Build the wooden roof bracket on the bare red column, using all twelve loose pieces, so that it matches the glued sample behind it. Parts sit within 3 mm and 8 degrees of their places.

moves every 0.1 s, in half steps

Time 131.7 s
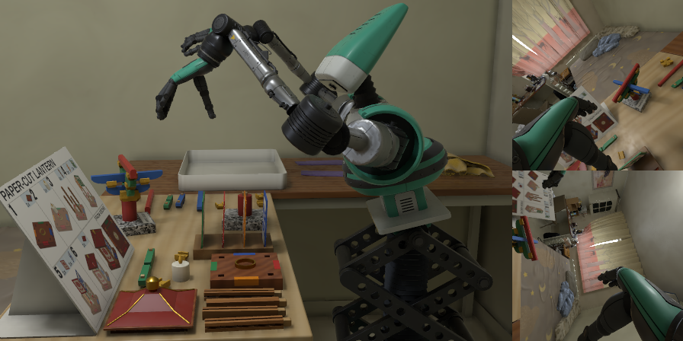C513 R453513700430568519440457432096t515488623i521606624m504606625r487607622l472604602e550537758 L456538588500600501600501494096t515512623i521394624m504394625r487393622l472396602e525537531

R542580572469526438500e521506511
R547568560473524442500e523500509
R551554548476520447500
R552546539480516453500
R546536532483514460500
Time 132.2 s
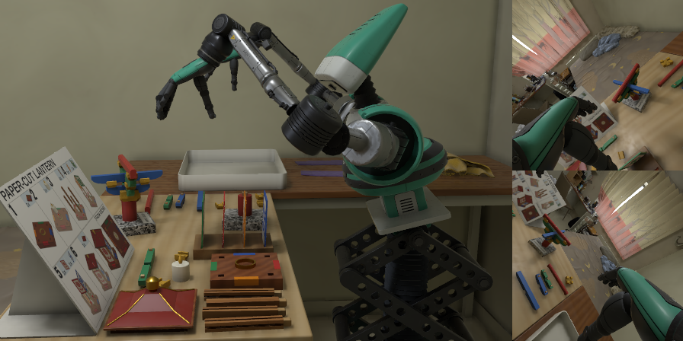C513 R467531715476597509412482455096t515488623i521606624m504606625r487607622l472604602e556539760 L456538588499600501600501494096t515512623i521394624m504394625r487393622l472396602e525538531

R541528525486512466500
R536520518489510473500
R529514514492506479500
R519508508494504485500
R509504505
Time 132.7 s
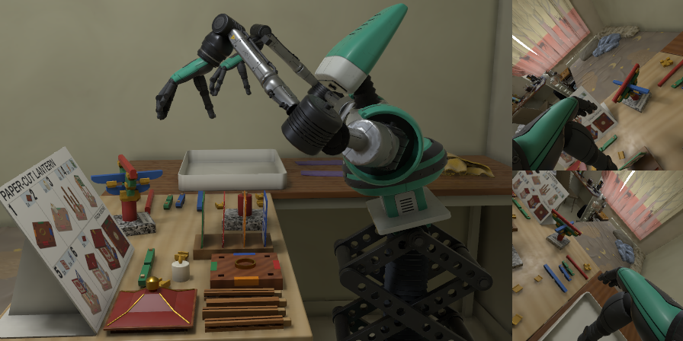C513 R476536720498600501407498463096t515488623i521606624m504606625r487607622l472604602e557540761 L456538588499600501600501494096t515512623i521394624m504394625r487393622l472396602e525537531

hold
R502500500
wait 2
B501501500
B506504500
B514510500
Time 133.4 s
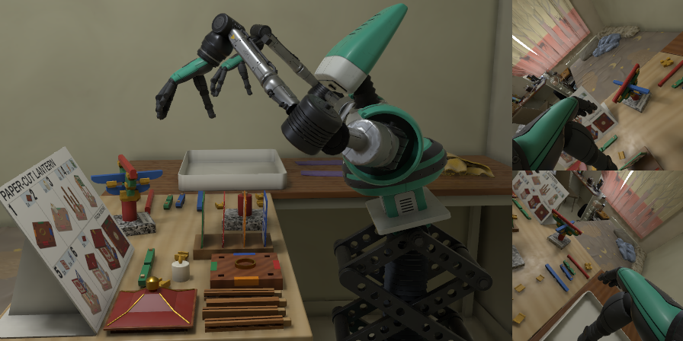C513 R477537720500600500407500463096t515488623i521606624m504606625r487607622l472604602e557540761 L456537588499600501600501494096t515512623i521394624m504394625r487393622l472396602e524537530

B522516500
B526519500
B527519500
B523516500
B515510500
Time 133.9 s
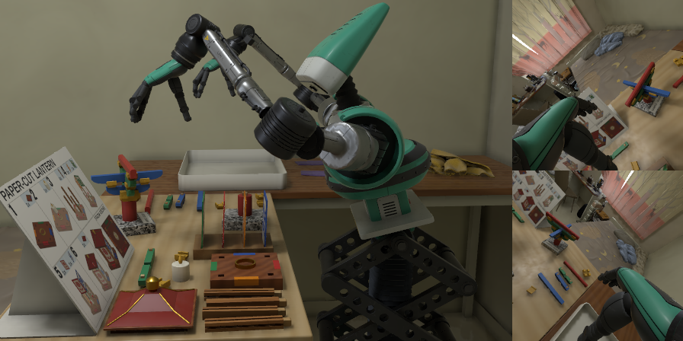C513 R464537712500600500407500463096t515488623i521606624m504606625r487607622l472604602e544540753 L442538580500600501600500494096t515512623i521394624m504394625r487393622l472396602e511538522

hold
hold
hold
hold
hold
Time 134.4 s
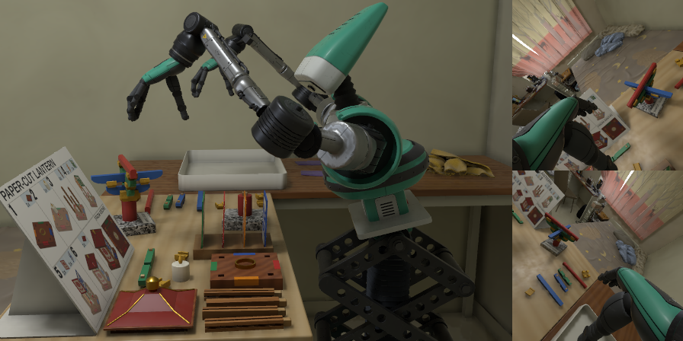C513 R462537711500600500407500463096t515488623i521606624m504606625r487607622l472604602e542540752 L441537579499600501600501494096t515512623i521394624m504394625r487393622l472396602e510537521

hold
Rr500496501
Ri501500500m501500500r500476499l501488505
R502498500i502500500m502500500r501442481l505457504
Rr502440455l507437481 L500498500
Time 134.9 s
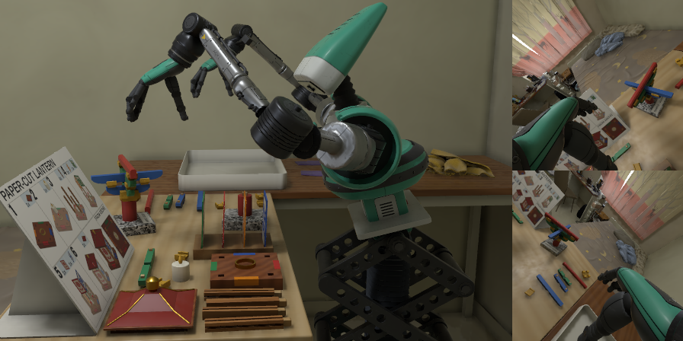C513 R462537711500600500407500463096t515488623i522606624m505606625r487579620l473589608e542540752 L440537579499600501600501494096t515512623i521394624m504394625r487393622l472396602e510537521

Ri502500500r502460450l506449455
Rl502476457
Rr501498488l500497475
Rl500500494
R498496500t500503501i500493501m500496500r501501495l501501496 L502498498
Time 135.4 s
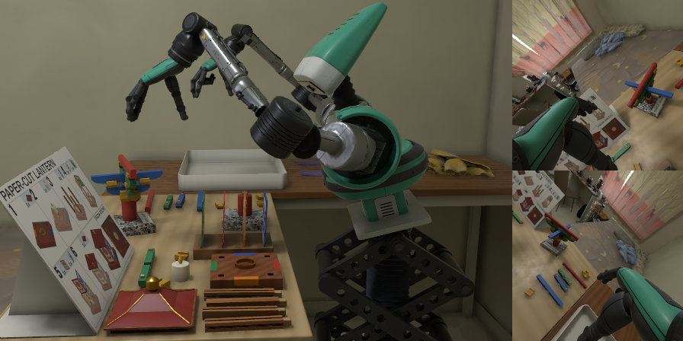C513 R462537711500600500407500463096t515488623i524605624m506606625r490539571l478538562e542540752 L440537579499600501600501494096t515512623i521394624m504394625r487393622l472396602e509537522

R490490497500502500500t500509501i500488501m500490500 L509490495500502500500
R479490493500504500500t500511501i500486501m500488500 L520484486500504500500
R459510487500508500500t500511500i500490500m500488500 L539484475500508500500
R440536483500514500500t500510500i500496500m500495500 L559488463500512500500
R426556481500520500500t500506500i500497500m500495500 L574490455500516500500
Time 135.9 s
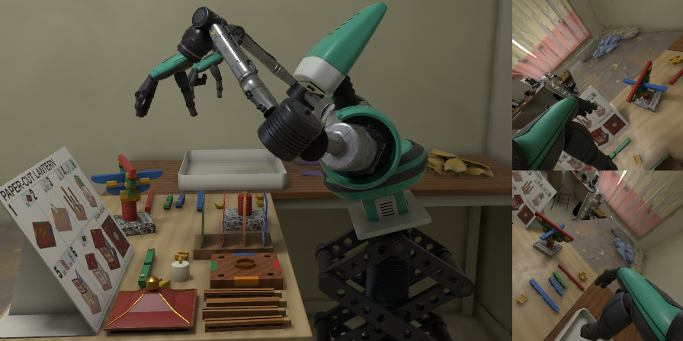C513 R453539708500600500405500469074t515501624i524589626m506592625r491540566l479539560e537539749 L448534574499600501599501488096t515512623i521394624m504394625r487393622l472396602e514539517

R422566480502522502500t500505501i500498500 L583492448500520500500
R422572478502524502500t500501500i500500499m500499500e464504483 L587494446500522498500
R422574478500526502500t500503500i500499500m500499500e462504481 L587496444500524498500
R424576481500530502500t500509500i500497500m500496500r500500498l500500498e457504477 L587498444500524498500
R426578481500530502500t500499500i500500501m501498500r499500500l500499500e455506474 L587500444500526498500
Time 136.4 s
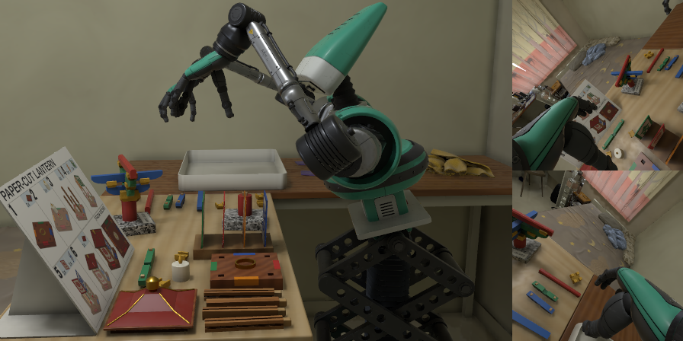C513 R435556703500600500401500489068t515507625i524588625m506590625r491540566l479539560e526540744 L468533561499600500596501471096t515512623i521394624m504394625r487393622l472396602e533545506

R426580481500530502500i500501500 L589502446500526498500
R428580481502530502500r500500501l500500501 L589502446500524498500
R430582481502530502500m500501500 L587504446500522498500
R430582481500528502500 L581506447500520498500
R429582483500528502500 L572510454500516498500
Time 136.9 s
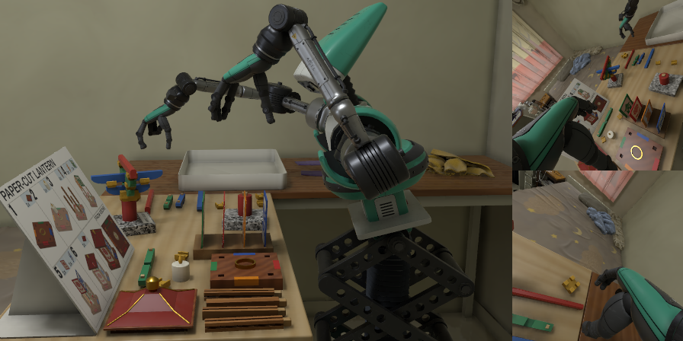C513 R416577698501600500401501516068t515505625i524588625m507588625r490540566l479539560e512543734 L492534547499600500587501451096t515512623i521394624m504394625r487393622l472396602e554553500

R431584484502528502500e448518443 L557512465502512500500
R436586482502526502500 L537514478500508500500e534520500
R439582485502522504500 L520514488500504498500
R449580488500518502500 L507510495
R463566491500514502500
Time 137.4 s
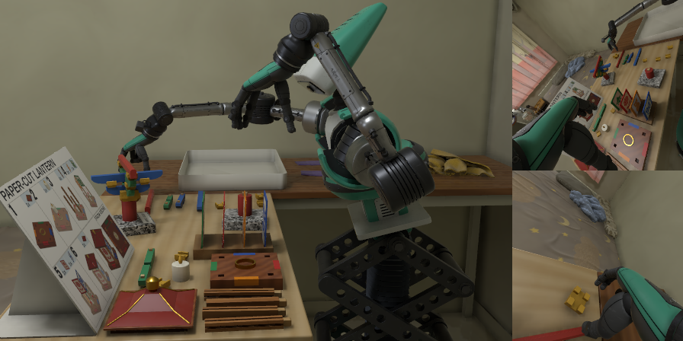C513 R398601693501600500408501539068t515505625i524588625m507589625r490540566l479539560e499551718 L502538540499600501583501445096t515512623i521394624m504394625r487393622l472396602e563558500

R480548496
R492530497500504502500
R496514500
hold
hold
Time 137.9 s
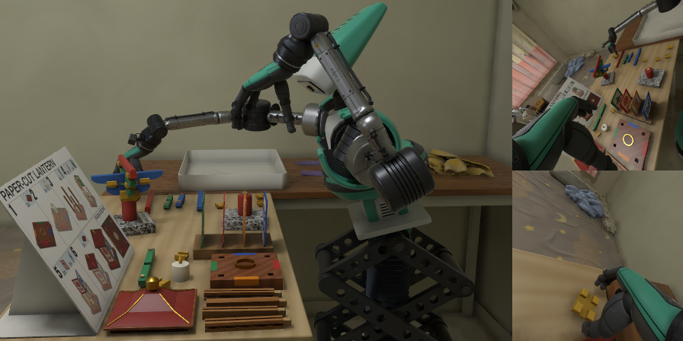C513 R395609692500600500409500542068t515505625i524588625m507589625r490540566l479539560e497555714 L502538540499600501583501445096t515512623i521394624m504394625r487393622l472396602e563558500

R502498500
hold
hold
hold
R498508498502500500500i500499500m500499500
R496520498t500504500i500495500m500495500
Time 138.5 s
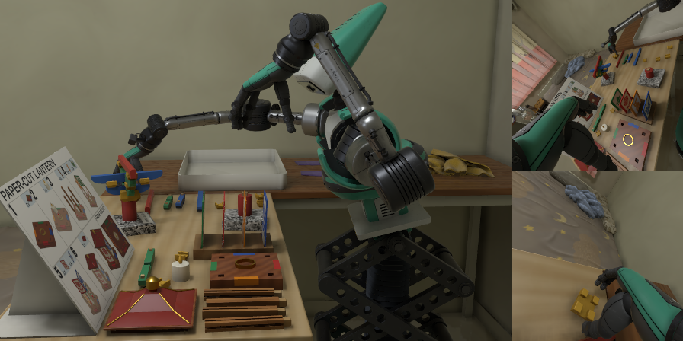C513 R395609692500600500409500542068t515505625i524588625m507588625r490540566l479539560e497555714 L502538540499600501583501445096t515512623i521394624m504394625r487393622l472396602e563558500

R496532498
R498536500t500504500i500495500m500495500e498510496
R500534500t500504500i500495500m500495500e498508496
R500522500t500504500i500495500m500495500
R502510500t500504500i500495500m500495500
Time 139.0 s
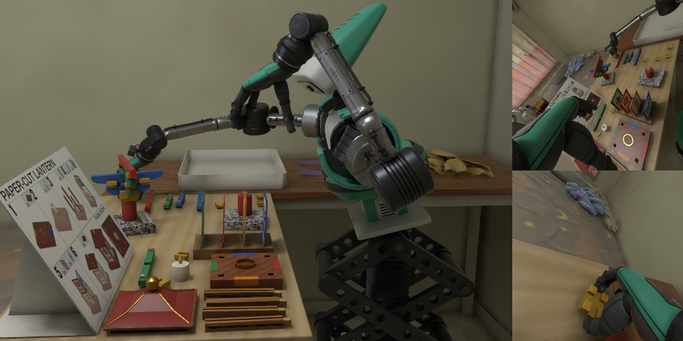C513 R394618692500600501409500542055t515511625i524580625m506581625r490540566l479539560e496558712 L502538540499600501583501445096t515512623i521394624m504394625r487393622l472396602e563558500

Rt500504500i500495500m500495500
R500500500t500504500i500495500m500495500
Rt500504500i500495500m500495500
Rt500504500i500495500m500495500
Rt500502500i500499500m500499500
Rt500509499i500497499m500497499r500500498l500500499
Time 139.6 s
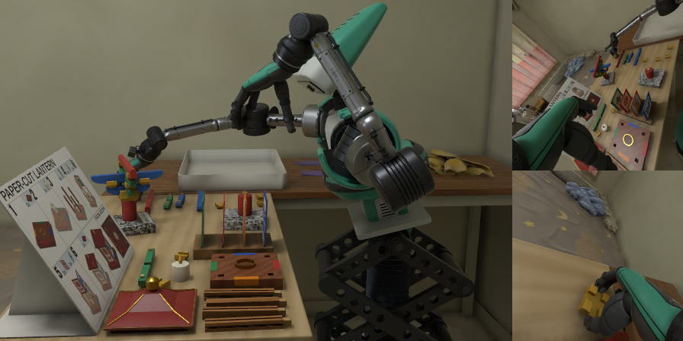C513 R394618692500600501409499542045t515515625i524574625m507574625r490540565l478539559e496558712 L502538540499600501583501445096t515512623i521394624m504394625r487393622l472396602e563558500

Rt501515498i499495499m500495498r500500497l501500497
Rt501516498i499494499m500494498
Rt501516498i499492499m499492498r500500497
R500496500r500500497l501500498
R502484500l500500498
R504470497m500492498r500500497l500500498
R517454490500498500500l500500498
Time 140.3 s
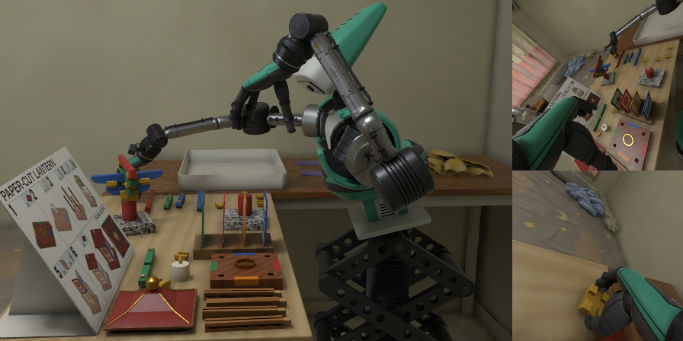C513 R394615692500600501409499542043t515516625i524574625m506574625r491540561l479539555e496557713 L502538540499600501583501445096t515512623i521394624m504394625r487393622l472396602e563558500

R535442480500496500500r500500497l500501498
R554438466500494500500
R570442456498492500500e531460546
R579450449498490500500r499501498l500501498
R585458446500490498500
